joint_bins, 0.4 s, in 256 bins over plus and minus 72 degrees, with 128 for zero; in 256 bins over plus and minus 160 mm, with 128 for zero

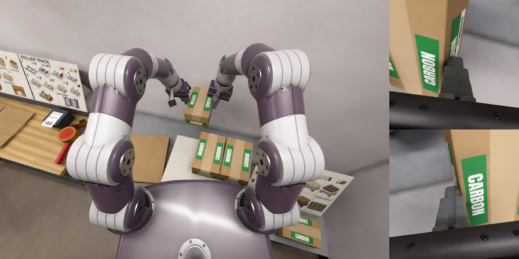R joints -8 24 22 83 10 48 16, 504 -94 427, 5 14 -99, 24 96 15, 0. L joints -10 25 26 80 30 40 -28, 533 36 422, 16 -35 -92, 31 91 -29, 0. Torso joints 838. Base. Head 0 58. Camera 13 0 999, 53 0 -85, 0 -100 0

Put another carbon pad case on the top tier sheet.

117 108 127 144 123 133 143 0 137 103 132 148 134 135 116 0 128 128 128 128 128 128
